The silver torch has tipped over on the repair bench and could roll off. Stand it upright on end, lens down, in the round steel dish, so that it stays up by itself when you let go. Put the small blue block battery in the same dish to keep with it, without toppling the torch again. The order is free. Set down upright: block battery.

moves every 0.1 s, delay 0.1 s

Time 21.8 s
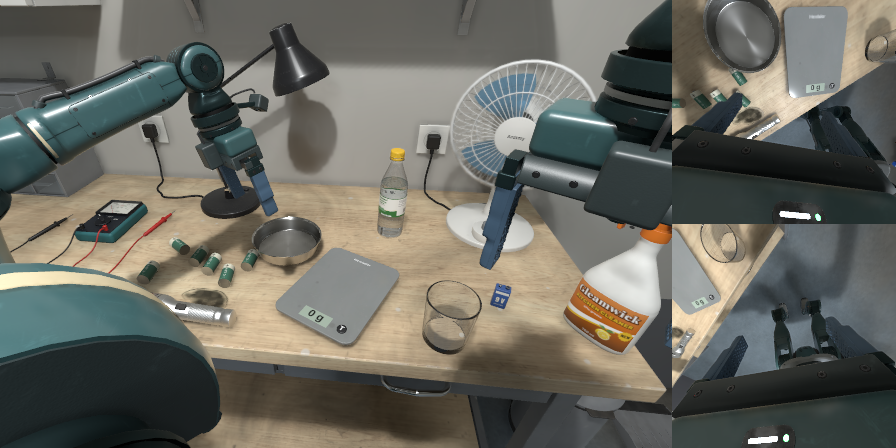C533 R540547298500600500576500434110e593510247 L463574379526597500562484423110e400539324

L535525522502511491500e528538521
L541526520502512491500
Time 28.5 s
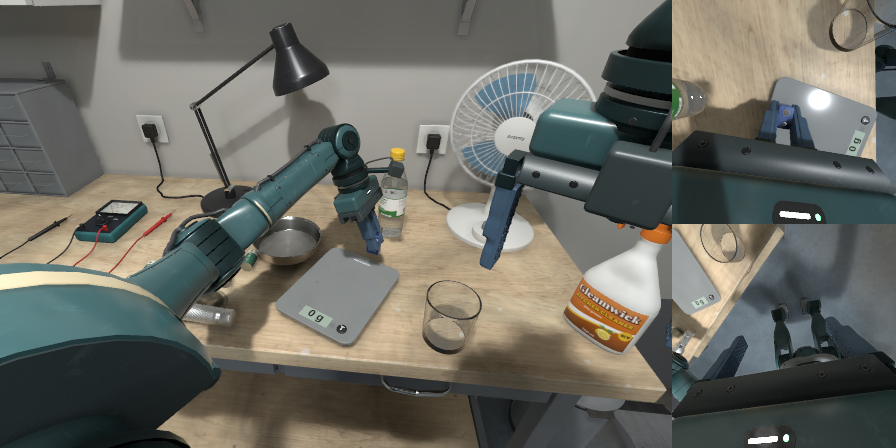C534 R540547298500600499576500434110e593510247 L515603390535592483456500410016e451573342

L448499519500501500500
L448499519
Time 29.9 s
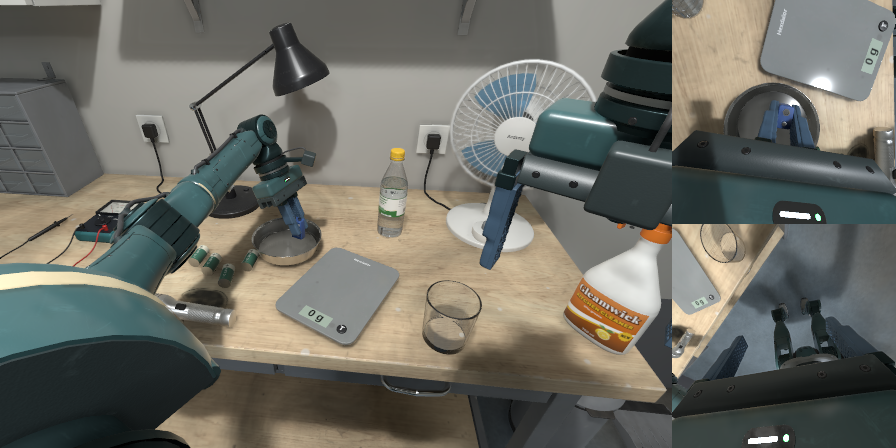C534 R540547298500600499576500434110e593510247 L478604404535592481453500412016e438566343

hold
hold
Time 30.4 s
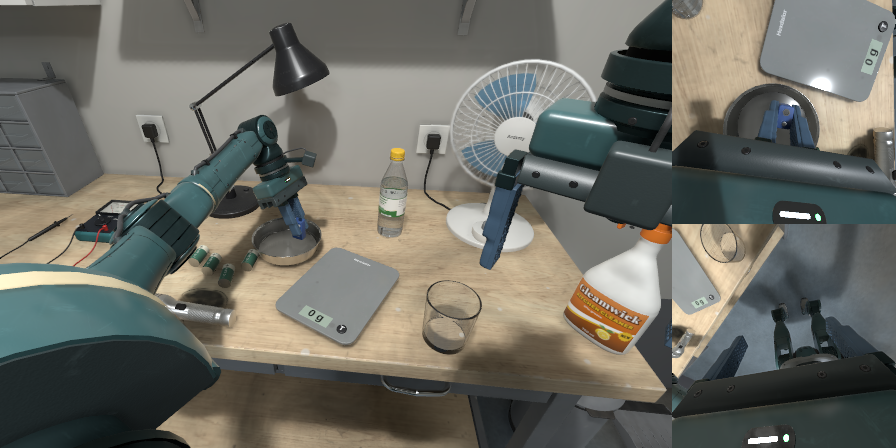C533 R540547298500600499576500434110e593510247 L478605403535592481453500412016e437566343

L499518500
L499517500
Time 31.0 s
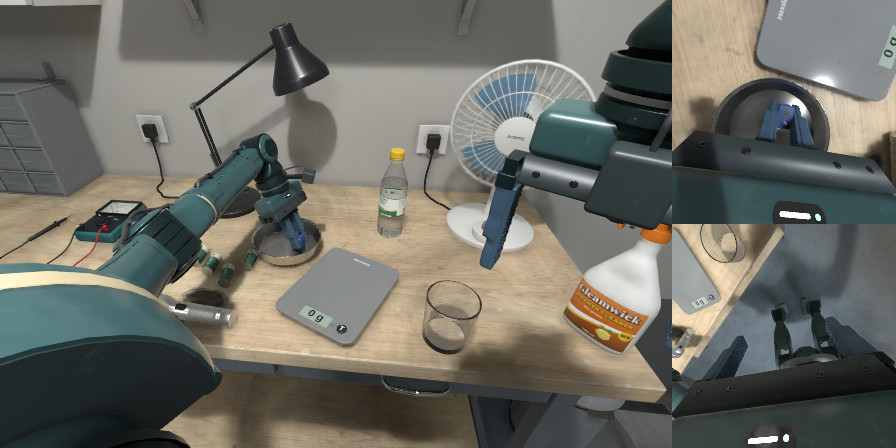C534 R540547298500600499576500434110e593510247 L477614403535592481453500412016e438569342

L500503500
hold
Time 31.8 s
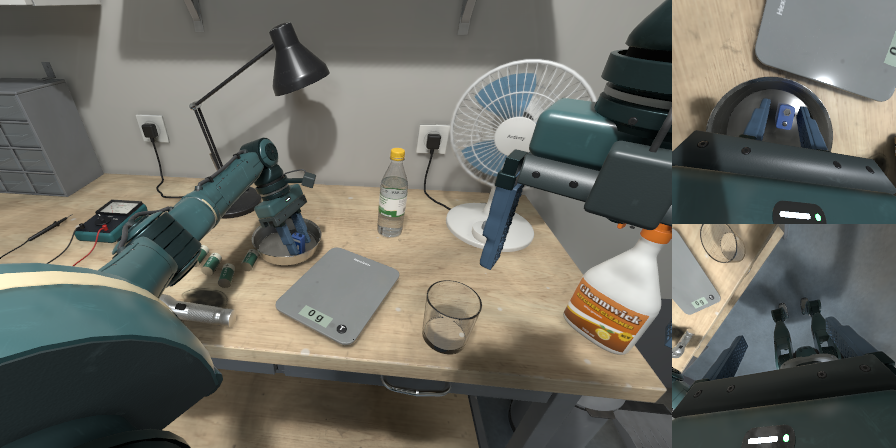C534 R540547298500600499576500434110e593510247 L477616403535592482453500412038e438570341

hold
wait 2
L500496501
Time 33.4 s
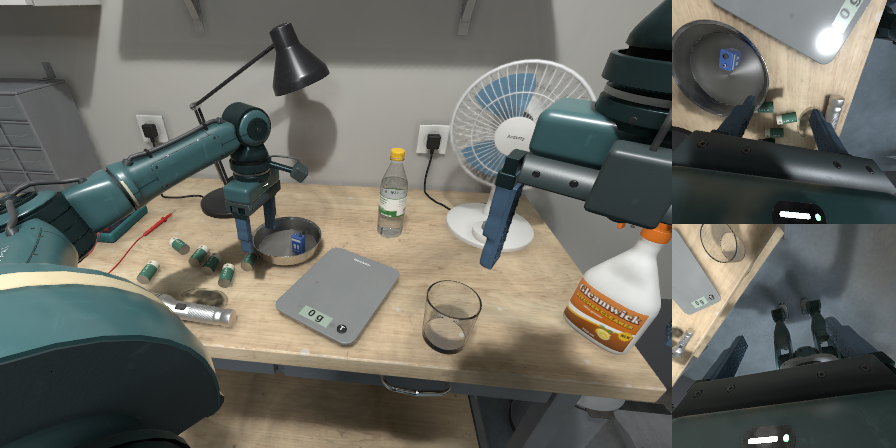C533 R540547298500600499576500434110e593510247 L459596383495600498468497405075e411557333

L476502464505494518500
L476502464505494518500
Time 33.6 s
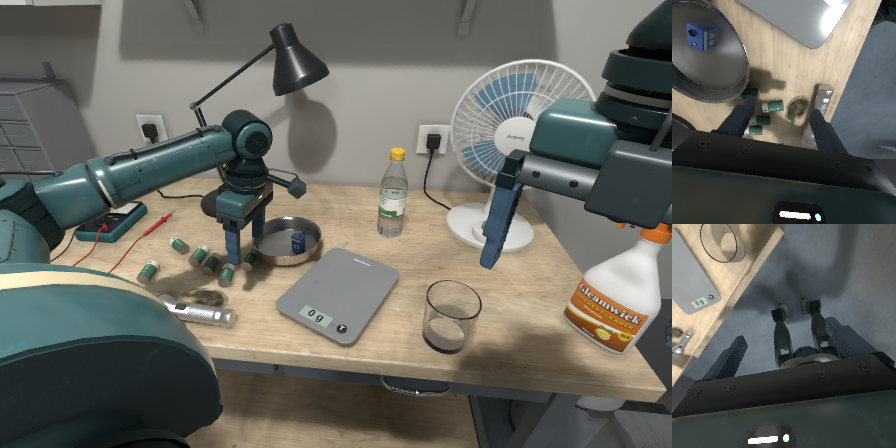C534 R540547298500600499576500434110e593510247 L454597375482598502472497404075e406551329

L476503464505494518500
L477506467505494517500
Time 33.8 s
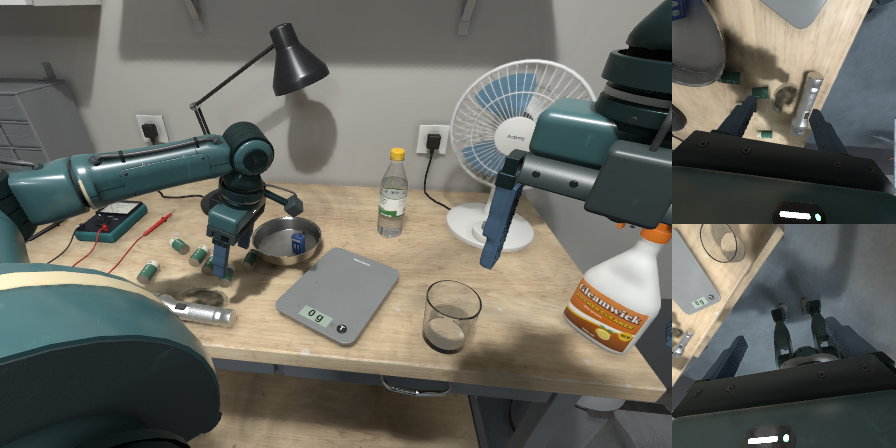C533 R540547298500600499576500434110e593510247 L449597367469595505477497403075e402546327

L479509472505494516500
L484510481503495512500
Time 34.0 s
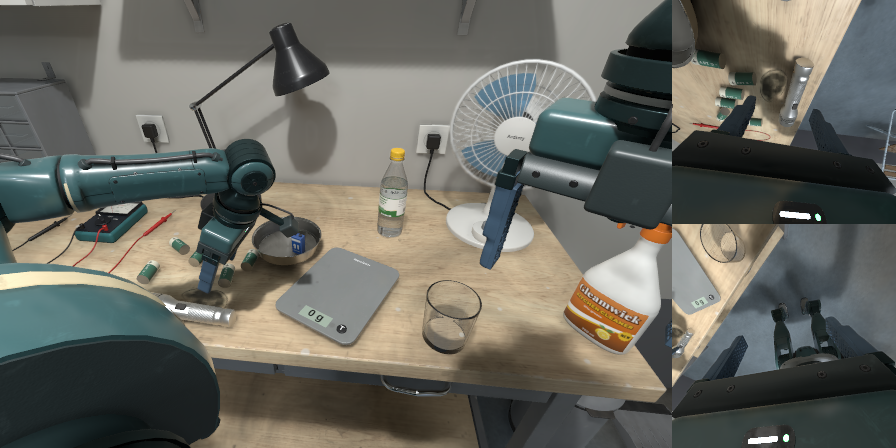C533 R540547298500600499576500434110e593510247 L444599361458590507481499402075e400542325

L490508490502497508500
L495505496
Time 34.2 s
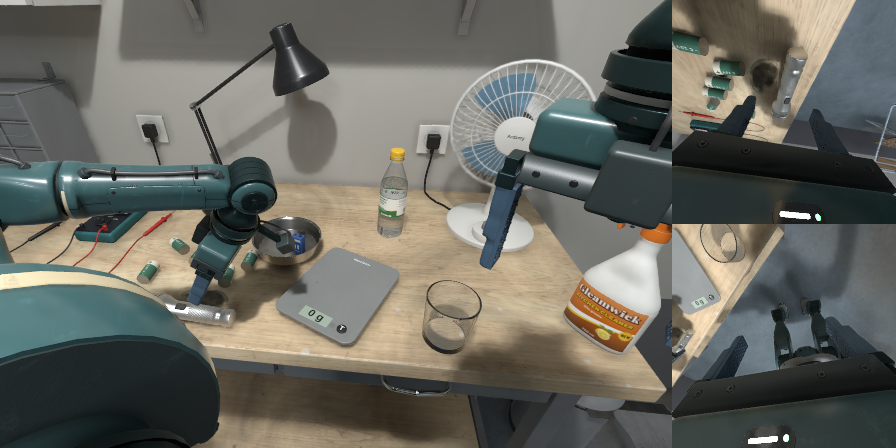C533 R540547298500600499576500434110e593510247 L442600358452587508484500401075e400541325

hold
L500500500500500500500
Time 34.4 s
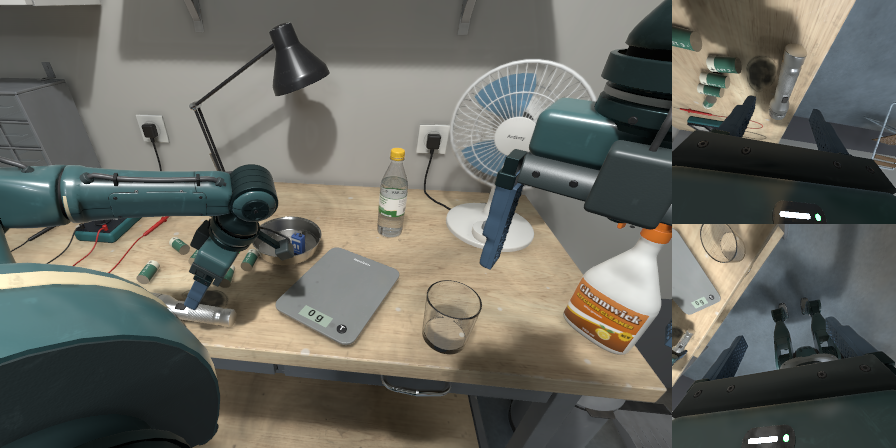C534 R540547298500600499576500434110e593510247 L441601357449586508485500401075e400542325

hold
L500501500500500500485
L499506500
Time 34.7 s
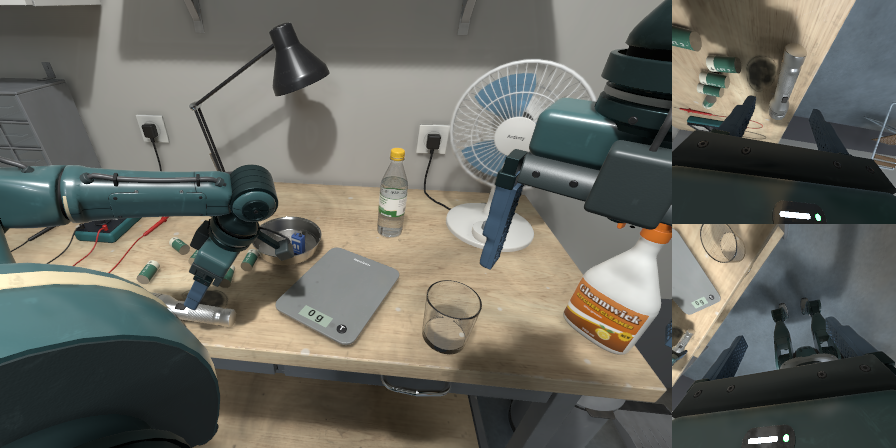C533 R540547298500600499576500434110e593510247 L441601357449585508485500401075e400542325

L496513500
L492522501
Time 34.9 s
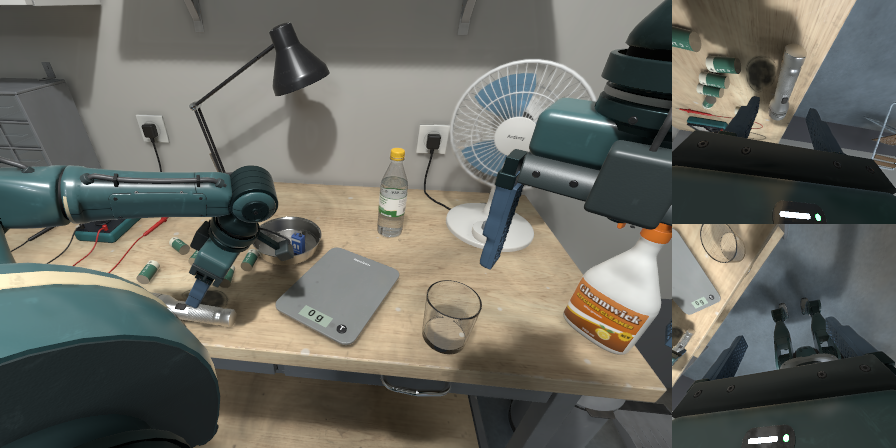C534 R540547298500600499576500434110e593510247 L441602357449586508485500401066e400542325

L490529501
L490529501
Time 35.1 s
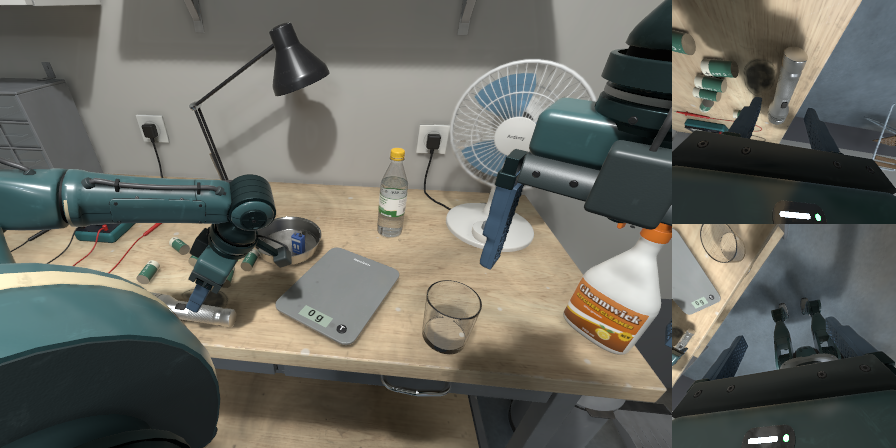C533 R540547298500600499576500434110e593510247 L439607357449586508485500401060e400541324

L492526500500501500500
L494520501
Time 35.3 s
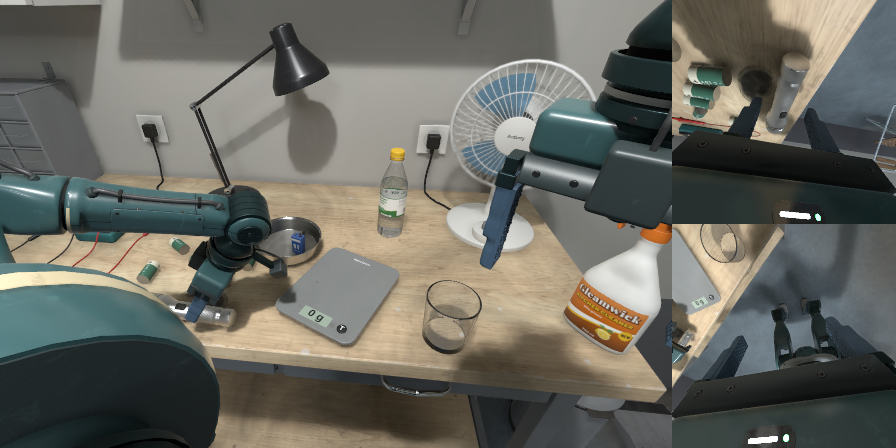C534 R540547298500600499576500434110e593510247 L437613357449586508485500401060e400542324

L496515501
L497510500
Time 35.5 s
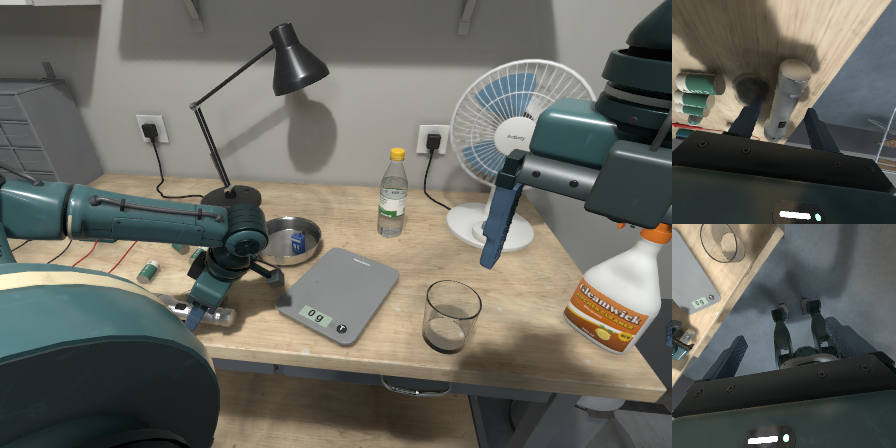C533 R540547298500600499576500434110e593510247 L436617357449586508484500401060e400542325

L498506500
hold
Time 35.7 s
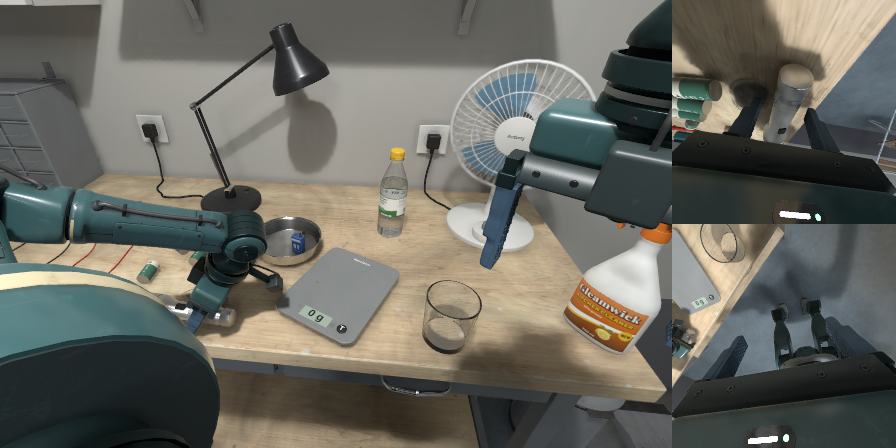C534 R540547298500600499576500434110e593510247 L435620357449586508484500401060e400543325

hold
L500500500
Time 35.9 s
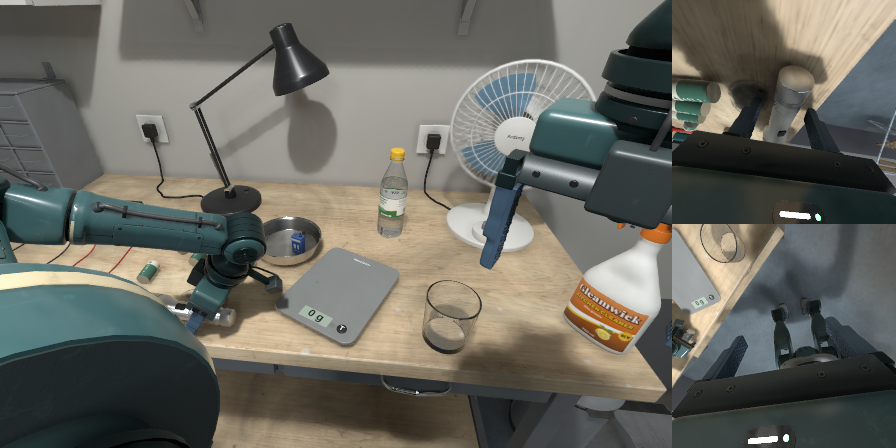C533 R540547298500600499576500434110e593510247 L435620357449586508484500401060e400543325

hold
L500500500500500500460
L500500500500500500460
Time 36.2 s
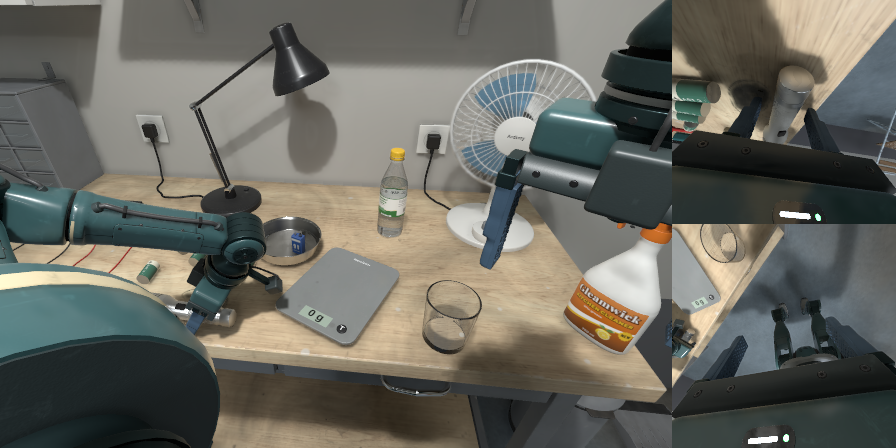C533 R540547298500600499576500434110e593510247 L435620357449586508484500401060e400543325

L500500500500500500460
L500500500500500500460
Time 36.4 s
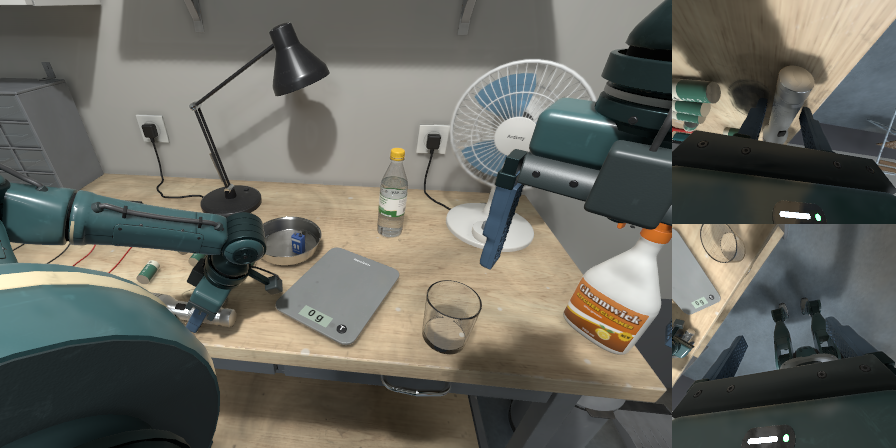C534 R540547298500600499576500434110e593510247 L435620357449586508484500401042e400543325

L500500500500500500463
hold
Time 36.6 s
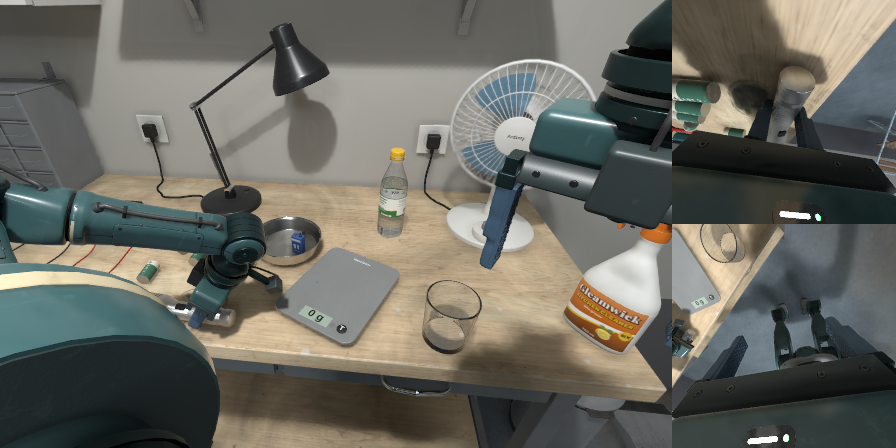C533 R540547298500600499576500434110e593510247 L435620357449586508484500401031e400543325

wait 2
L500497500
L500493500500499498500
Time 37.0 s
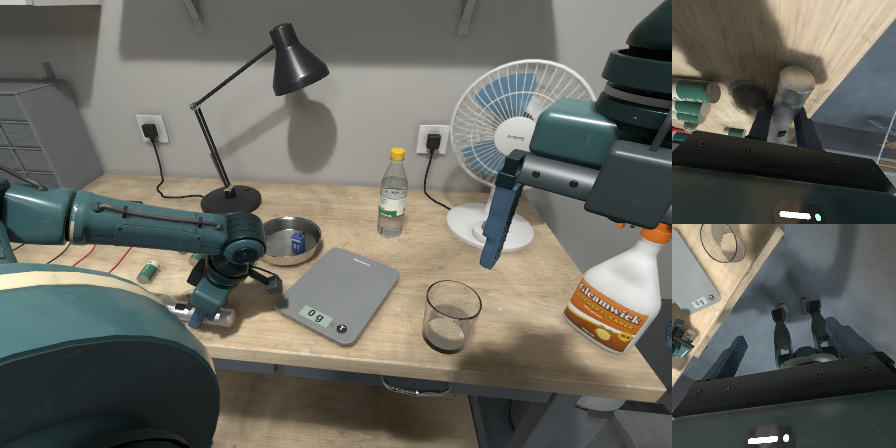C533 R540547298500600499576500434110e593510247 L435620357449586508484500401030e400543325

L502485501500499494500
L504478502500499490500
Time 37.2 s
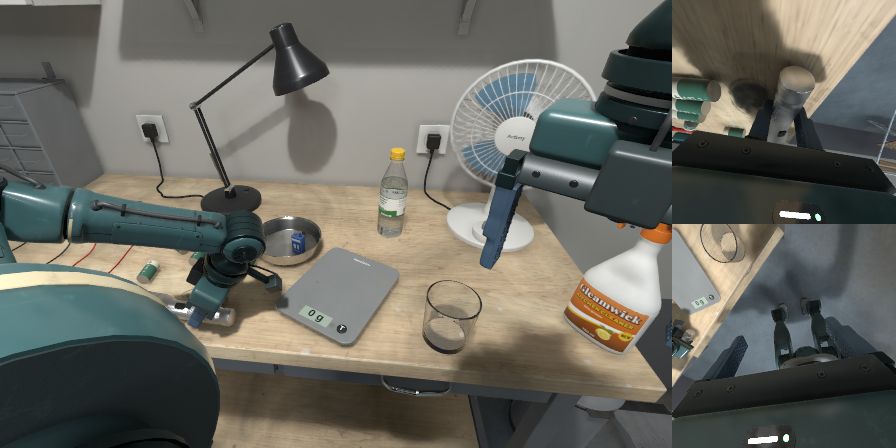C534 R540547298500600499576500434110e593510247 L435619357450586508485500401030e400542324

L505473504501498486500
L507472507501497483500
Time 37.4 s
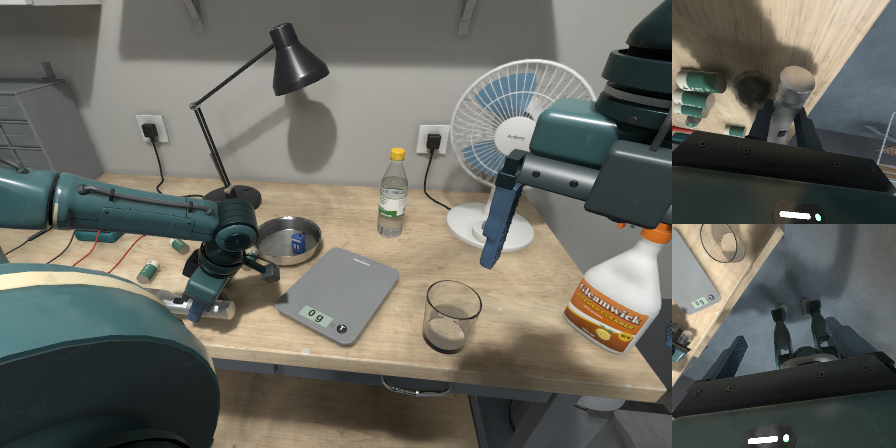C534 R540547298500600499576500434110e593510247 L436615357456589507485501401031e399535322

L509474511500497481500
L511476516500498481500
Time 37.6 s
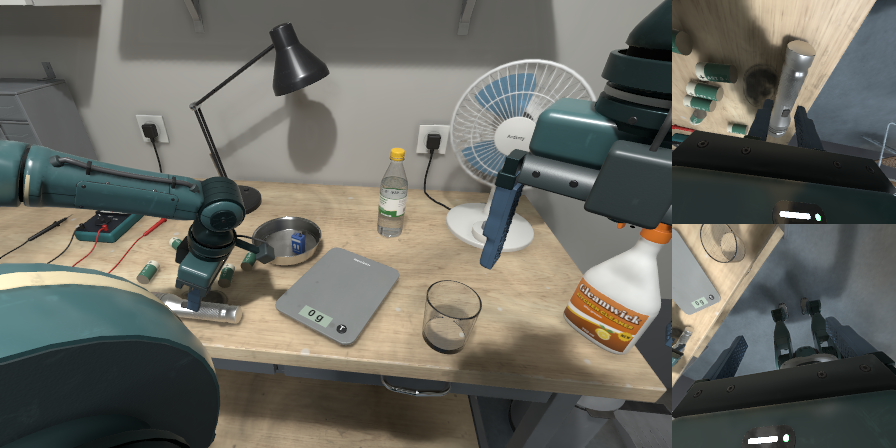C533 R540547298500600499576500434110e593510247 L437609359466594507488503401032e397527319

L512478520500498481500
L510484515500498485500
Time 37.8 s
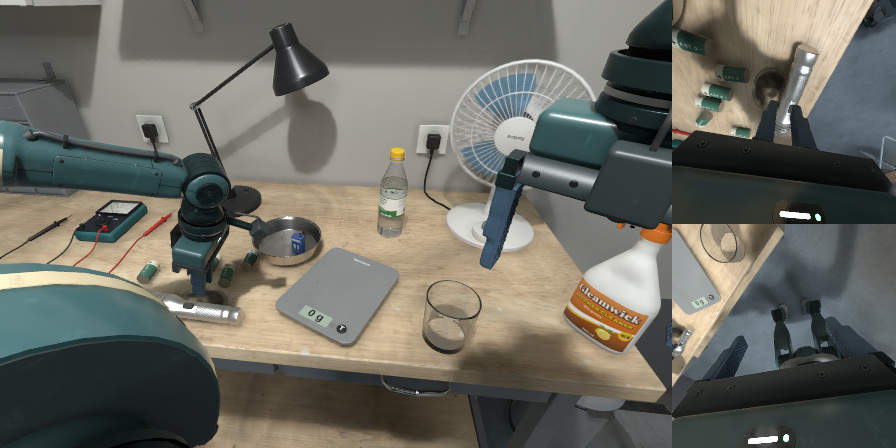C533 R540547298500600499576500434110e593510247 L439604362479598506490504401015e396522315

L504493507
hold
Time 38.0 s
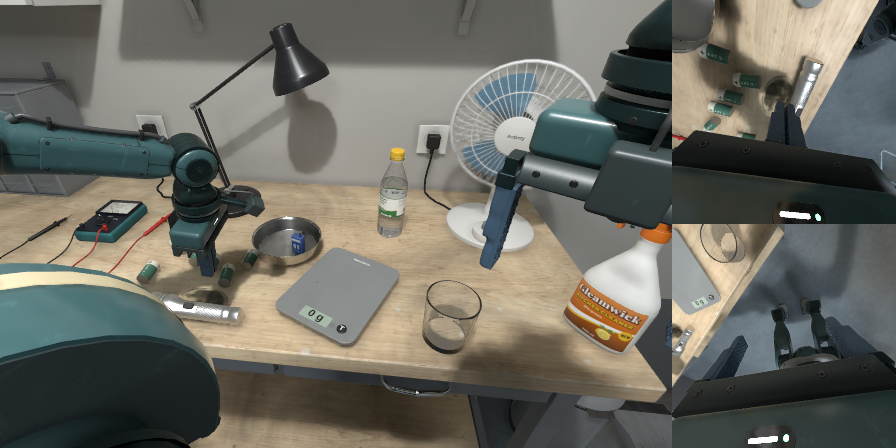C533 R540547298500600499576500434110e593510247 L441601365489599506492505400002e395521313

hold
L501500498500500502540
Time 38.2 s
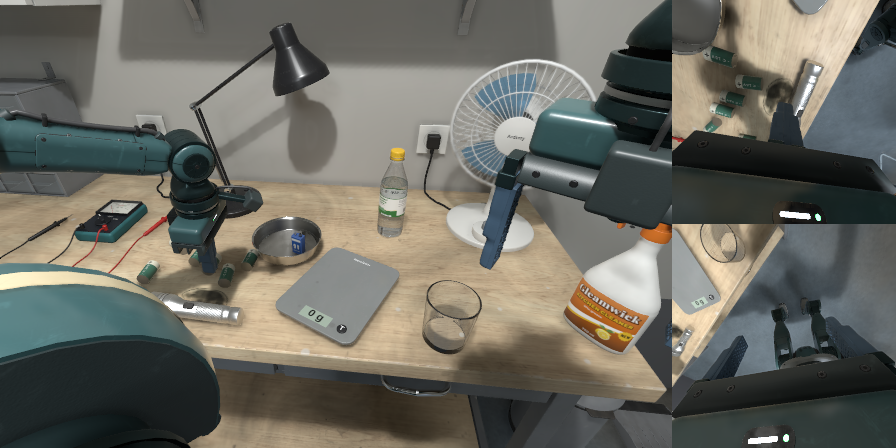C533 R540547298500600499576500434110e593510247 L442600366492600506492505400000e395521313

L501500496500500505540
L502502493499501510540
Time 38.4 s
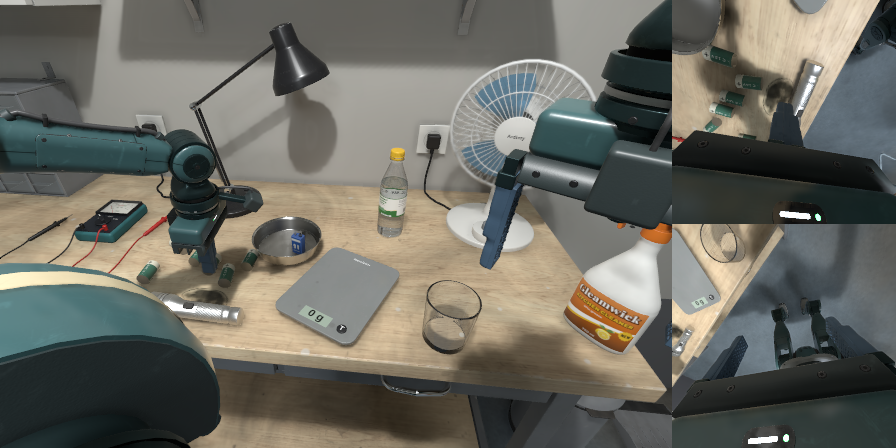C534 R540547298500600499576500434110e593510247 L442600365492599506492505400000e395521313

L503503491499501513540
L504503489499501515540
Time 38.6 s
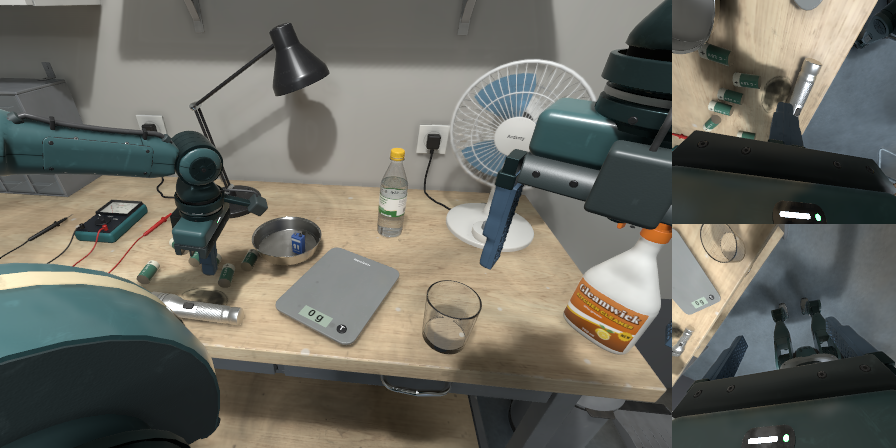C533 R540547298500600499576500434110e593510247 L442600364485599506492505400000e396522315

L503502489499502516540
L503502489499502516540
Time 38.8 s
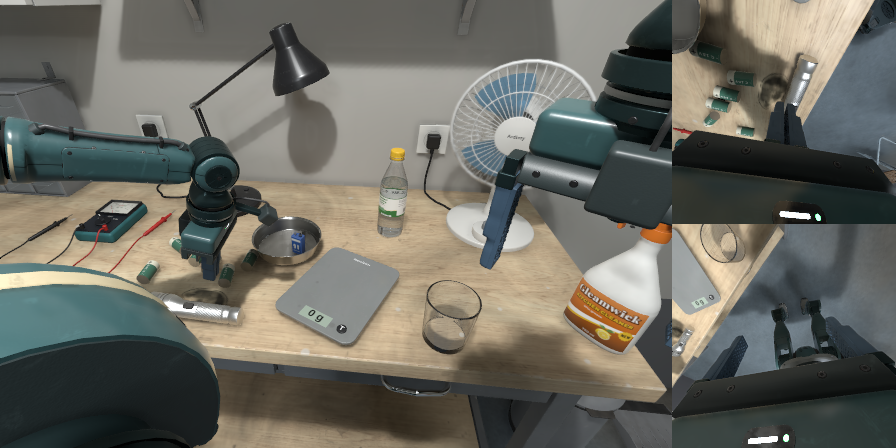C534 R540547298500600499576500434110e593510247 L443601362475597506490503401007e397526318

L503501490499501515540
L503501492500500511540
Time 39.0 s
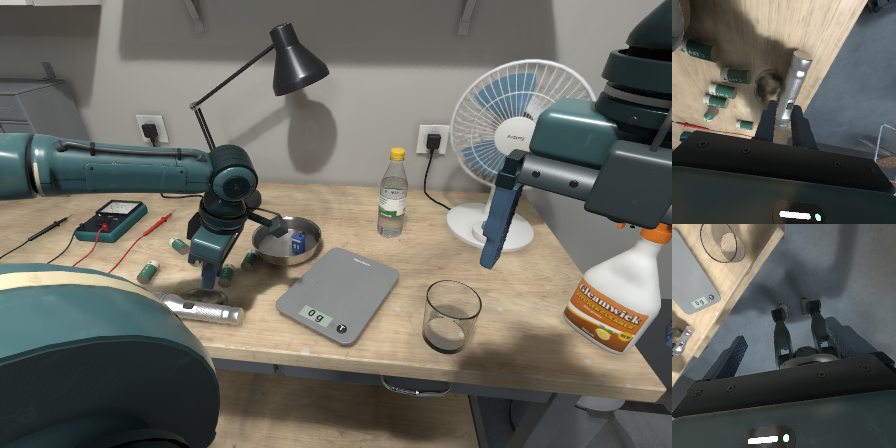C533 R540547298500600499576500434110e593510247 L443601360464593506488501401025e399533322

L502500495500500507540
L500500497500500504532
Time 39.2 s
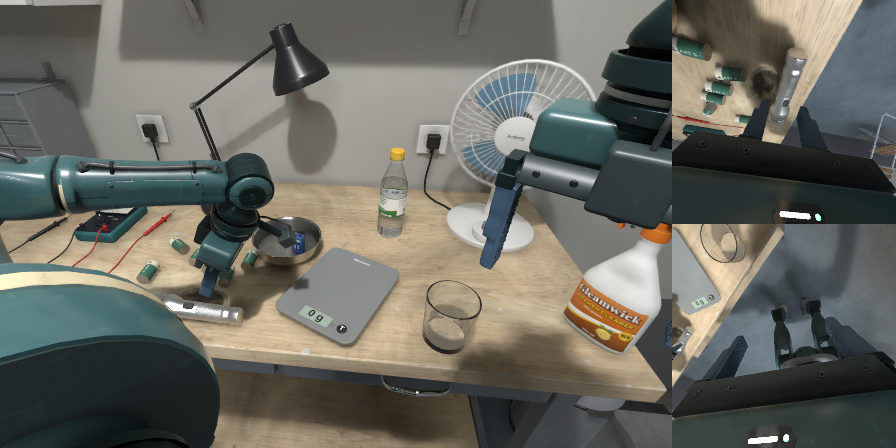C534 R540547298500600499576500434110e593510247 L444601358456590506488501401043e400541325

L500500499
hold
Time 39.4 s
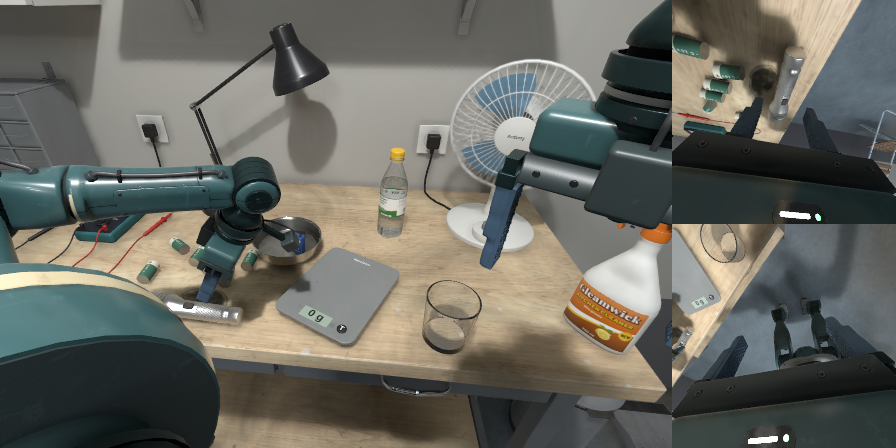C533 R540547298500600499576500434110e593510247 L444601358454589506488500401057e401544325

hold
hold
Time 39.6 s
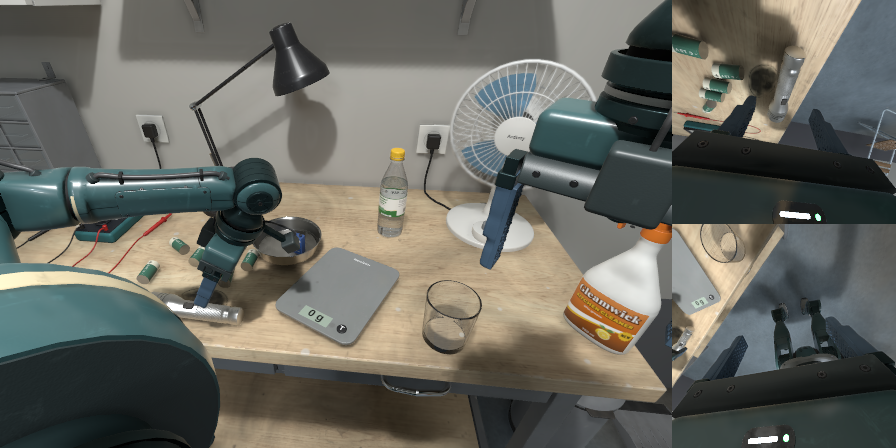C534 R540547298500600499576500434110e593510247 L444601357453588506488500401075e401544325

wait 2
L499500500
hold
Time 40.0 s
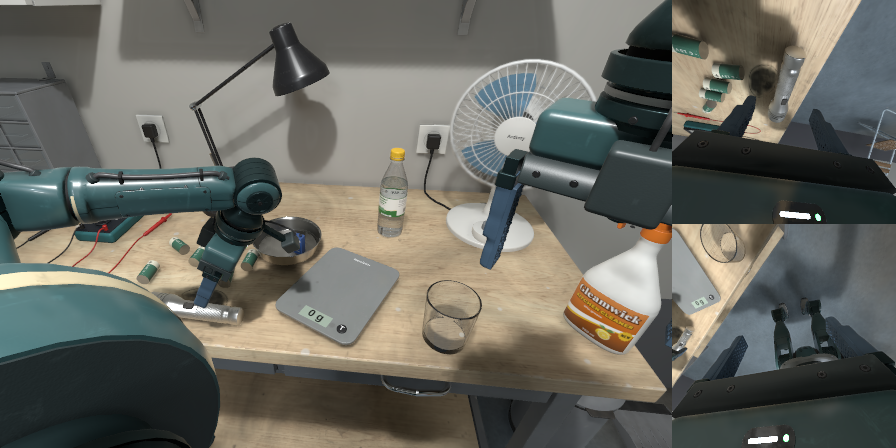C534 R540547298500600499576500434110e593510247 L444601357453588506488500401075e401544325

hold
hold
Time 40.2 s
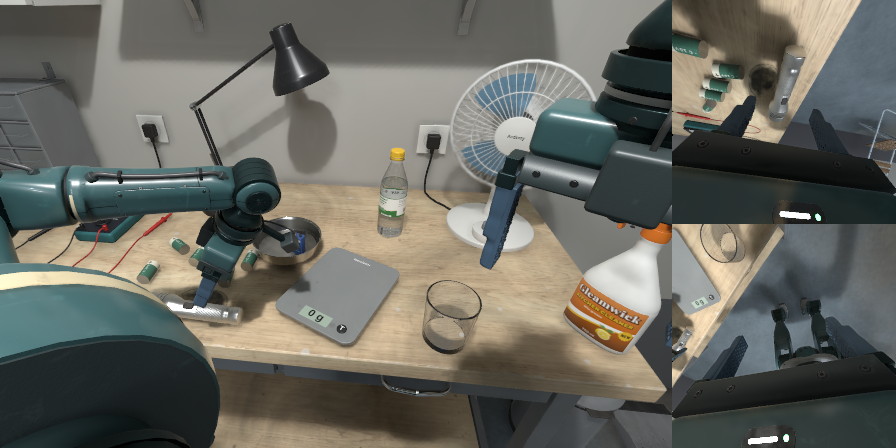C533 R540547298500600499576500434110e593510247 L444601357453588506488500401075e401543325

L498507500500501500485
L495514500
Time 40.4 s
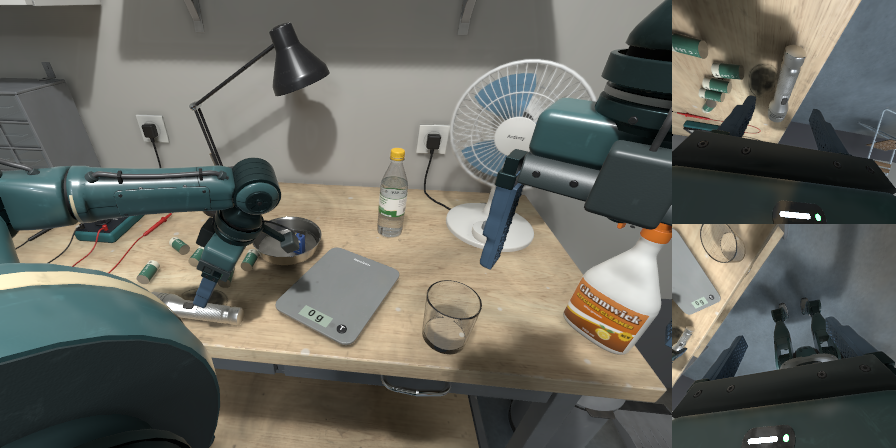C534 R540547298500600499576500434110e593510247 L444601357453588506488500401075e401543325

L492523500
L490529500
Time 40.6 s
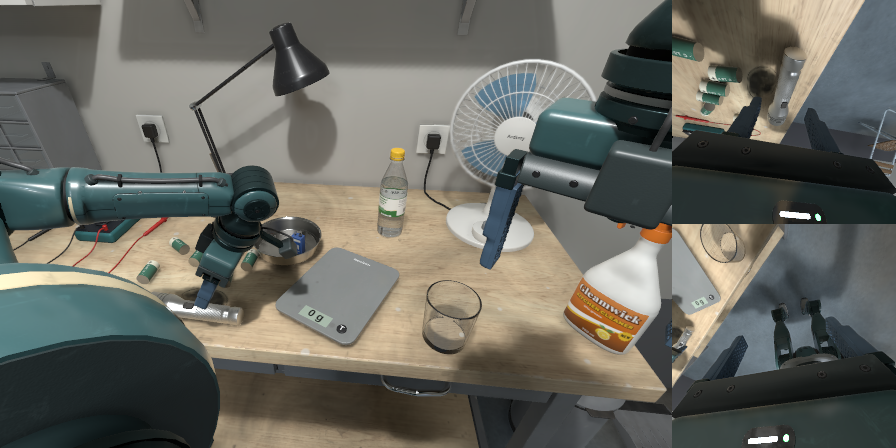C533 R540547298500600499576500434110e593510247 L442605357453588506487500401060e401543325

L490529501
L491525501
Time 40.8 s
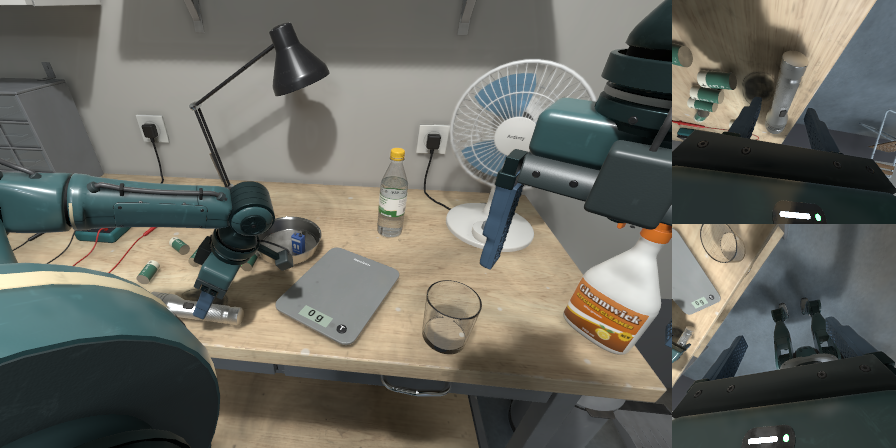C534 R540547298500600499576500434110e593510247 L440612357453588506487500401060e400542325

L494520500
L496515500
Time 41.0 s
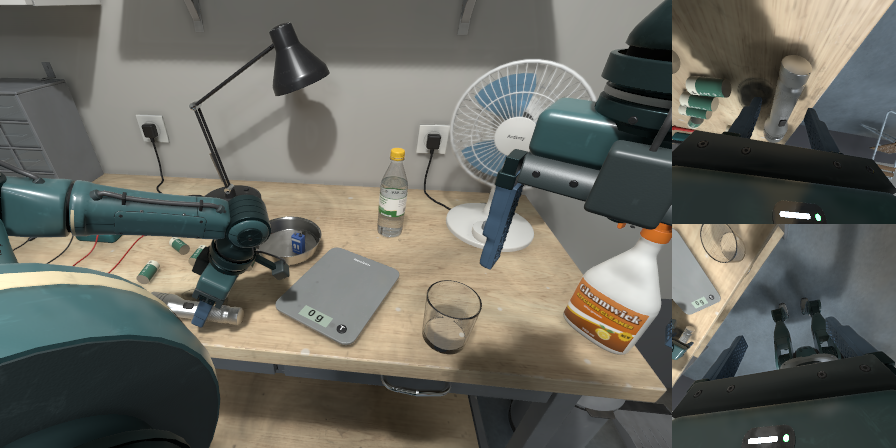C534 R540547298500600499576500434110e593510247 L439616358453588506487500401060e400542325

L497510501
L498506501
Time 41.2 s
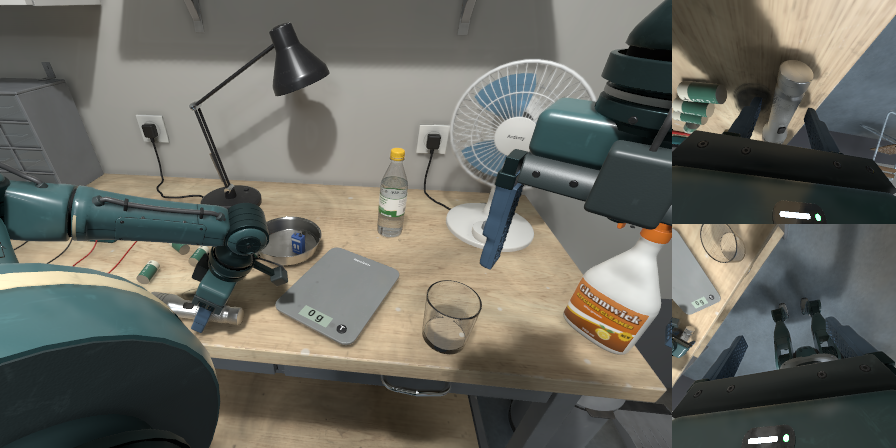C534 R540547298500600499576500434110e593510247 L438619358453588506487500401060e400543325

L499503500
hold
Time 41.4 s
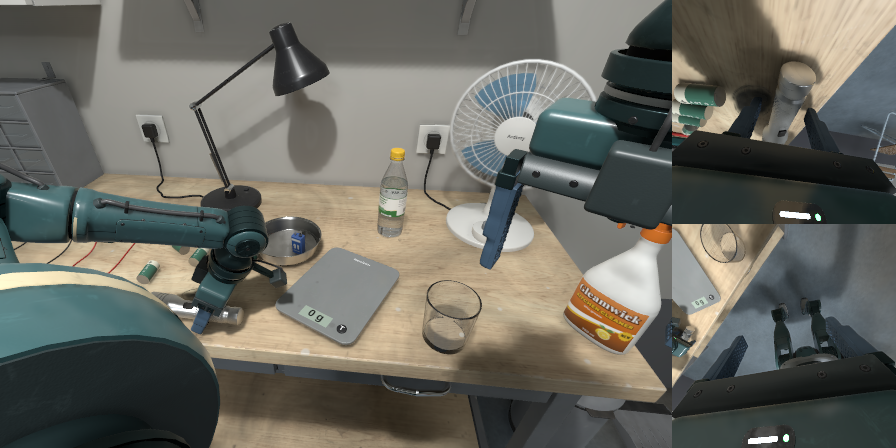C534 R540547298500600499576500434110e593510247 L438620358453588506487500401060e400544325

hold
hold
L500500500500500500460
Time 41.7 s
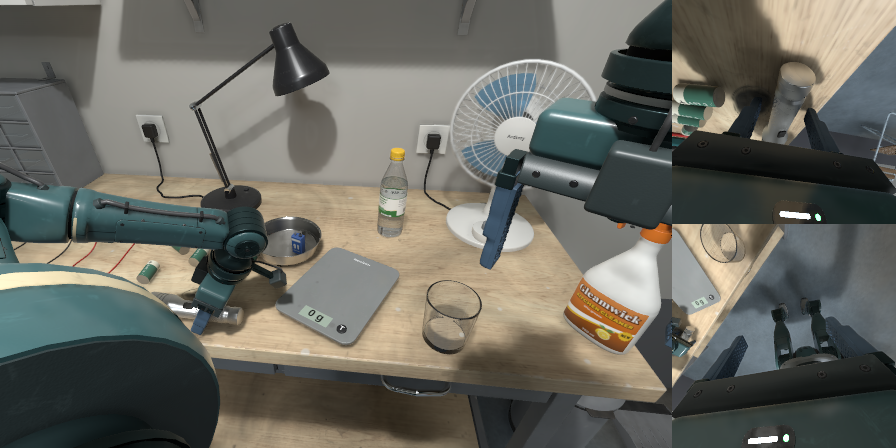C533 R540547298500600499576500434110e593510247 L438621358453588506487500401060e400543325

L500500500500500500460
L500500500500500500460
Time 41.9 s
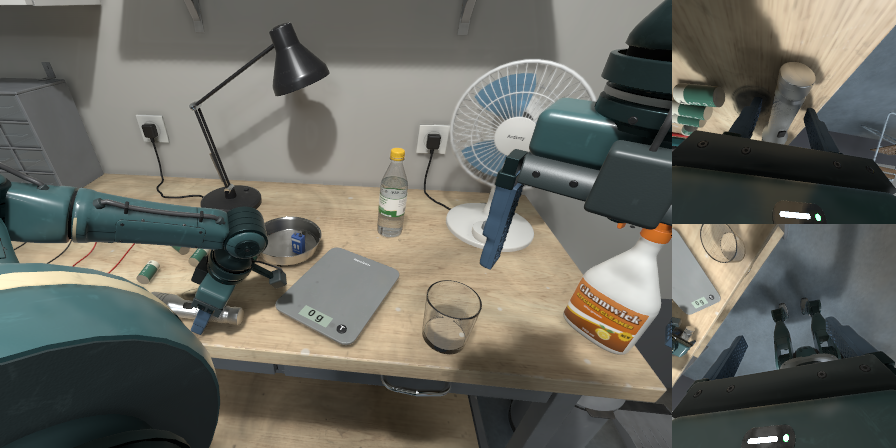C534 R540547298500600499576500434110e593510247 L438621358453588506487500401055e400543325

L500500500500500500460
L500500500500500500463
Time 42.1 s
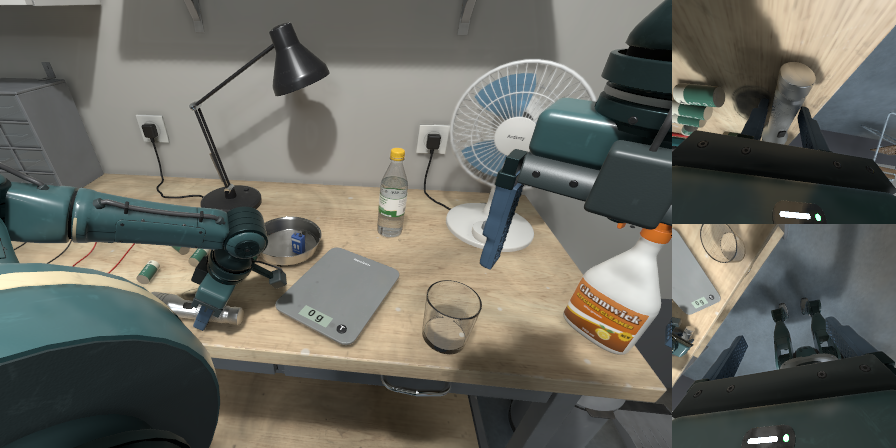C533 R540547298500600499576500434110e593510247 L438621358453588506487500401037e400543325

hold
hold
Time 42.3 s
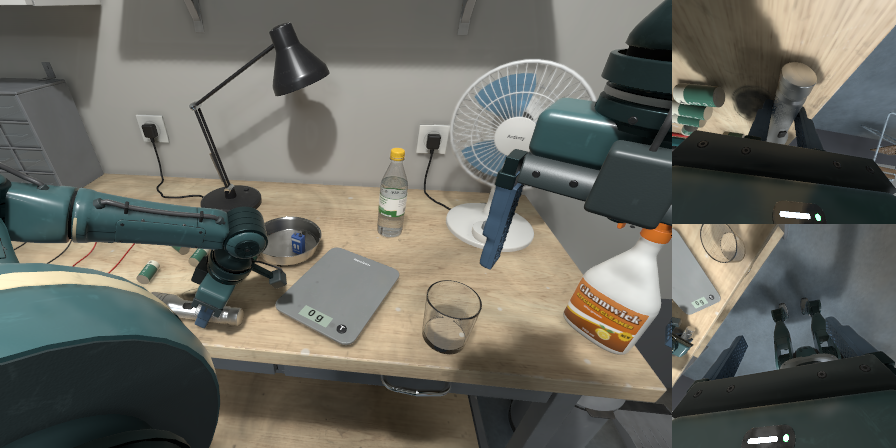C533 R540547298500600499576500434110e593510247 L438621358453588506487500401031e400543325

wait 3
L500497500
L501493500500500498500
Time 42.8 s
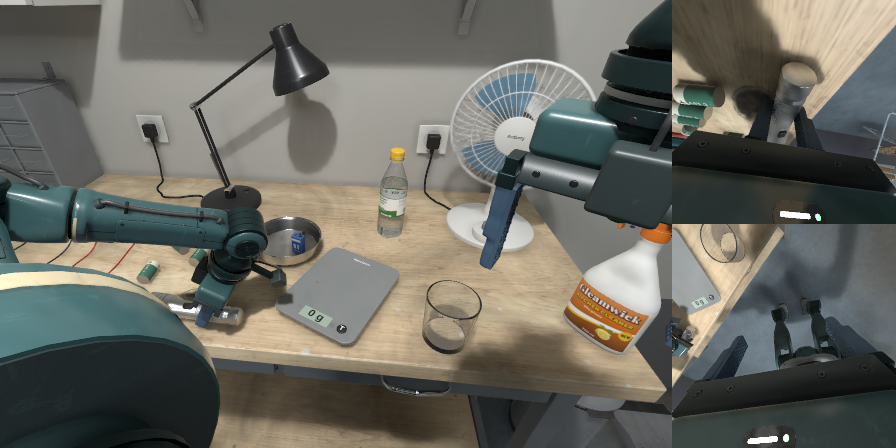C533 R540547298500600499576500434110e593510247 L438621358453588506487500401030e400543325

L502485501500500494500
L503478502500499490500
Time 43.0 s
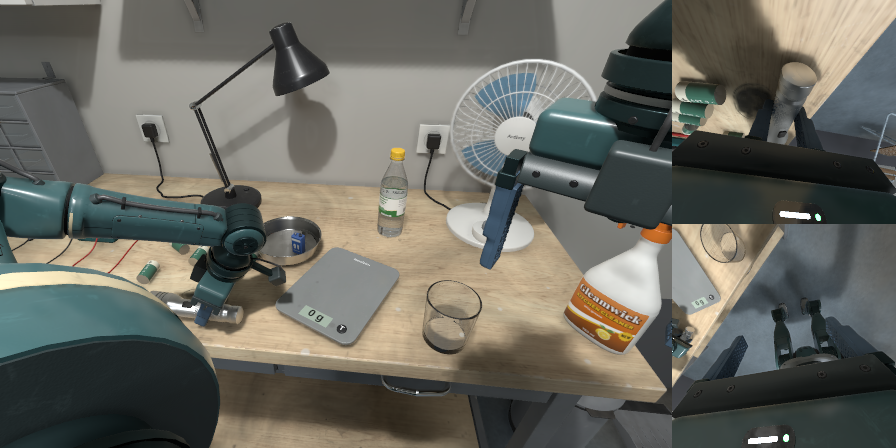C534 R540547298500600499576500434110e593510247 L438619358454589506487500401030e400542324

L505473505501498486500
L507472507501498483500
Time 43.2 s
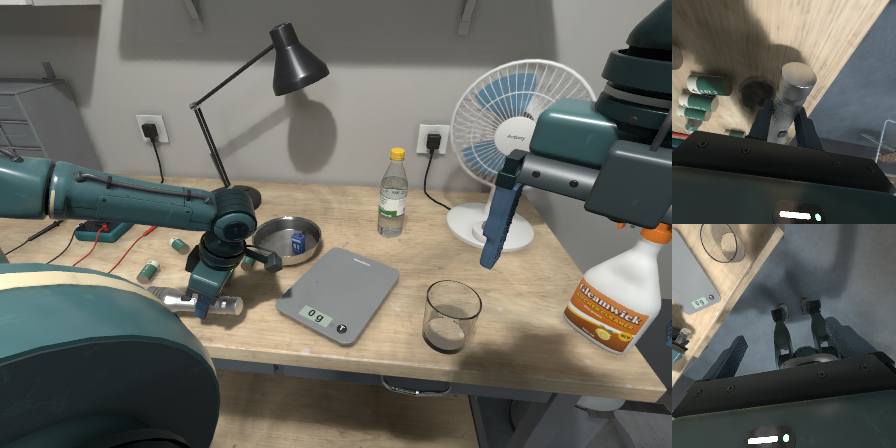C534 R540547298500600499576500434110e593510247 L438614358463593505488501401030e399534323

L509472511500498481500
L509474515500498481500
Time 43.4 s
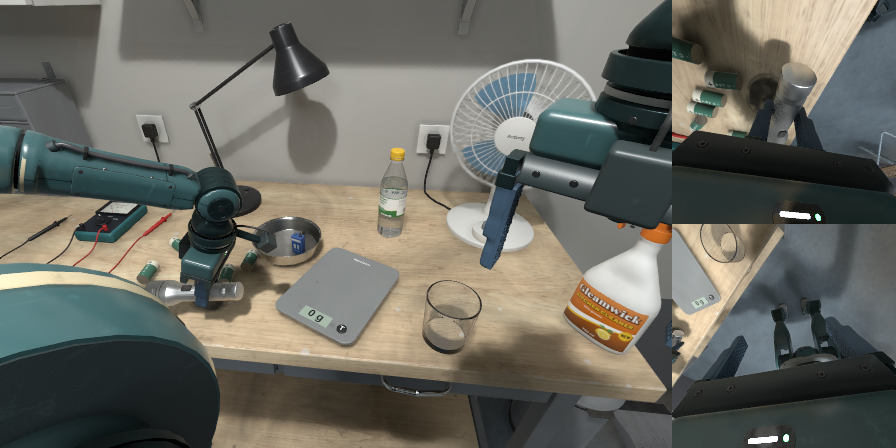C534 R540547298500600499576500434110e593510247 L440608360475597505490503401030e398525319

L511477519500498482500
L512479521501498482500
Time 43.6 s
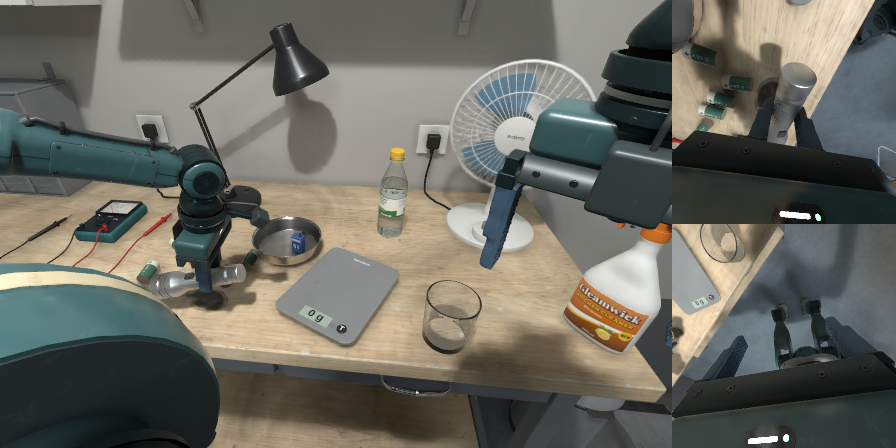C533 R540547298500600499576500434110e593510247 L442603363489599505492504400030e397520316

L513481523501498481500
L512482524500497481500
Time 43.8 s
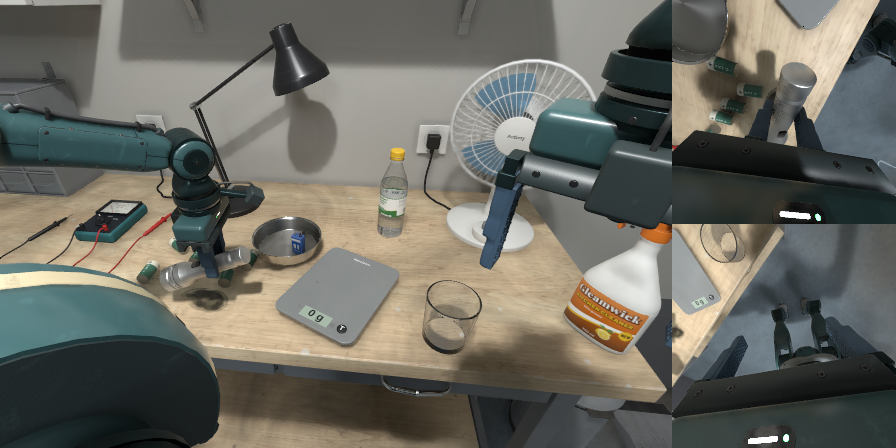C534 R540547298500600499576500434110e593510247 L445599367502600505494505400030e396519314

L513484525500497482500
L514485526500498482500
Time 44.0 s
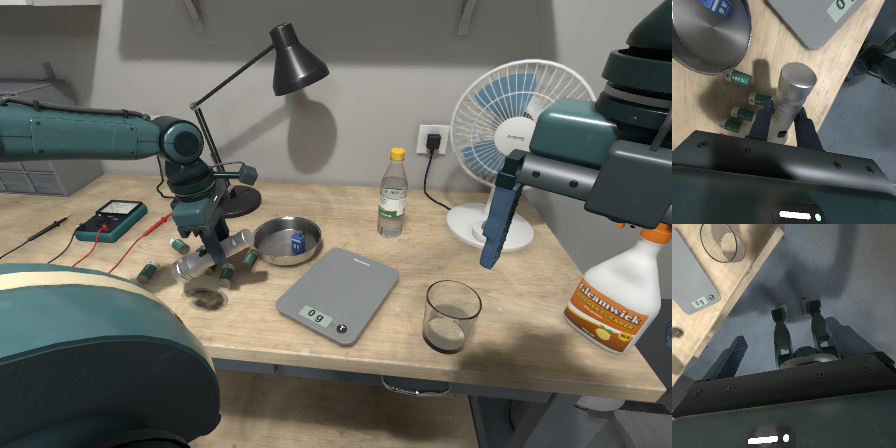C533 R540547298500600499576500434110e593510247 L448596373516599504497505400030e395520313

L514485526501498481500
L514485526501498481500
